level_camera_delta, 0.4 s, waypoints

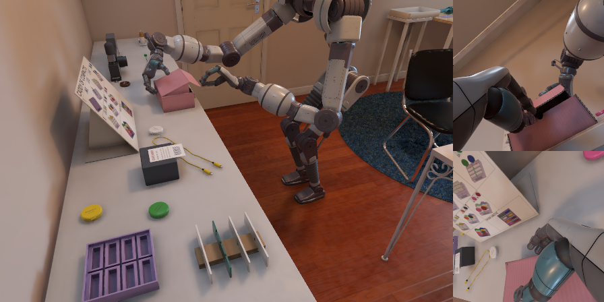R -334 516 1373, 56 27 -79, -68 68 -25, 86, tips 21 5 153, 30 111 154, 6 112 155. L -127 554 1443, -90 27 -34, 26 96 9, 0, tips 21 -51 153, 30 -66 155, 6 -62 154. Base. Camera 1448, -1 56 83, 100 2 0

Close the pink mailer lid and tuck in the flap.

R500500500500501499499t500500500i500500500m500500500 L487485492499501503500t500499499i500502500m500501500 B500500500
